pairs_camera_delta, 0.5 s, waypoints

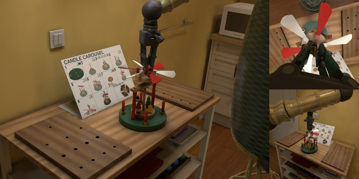R 58 -124 1375, -7 91 40, -93 8 -35, 22. Base. Camera 752, 6 -91 -41

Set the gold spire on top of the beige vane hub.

position x=-2 y=+13 z=+4 rotation rx=+0.9 ry=+0.3 rz=-0.5 grip=-22
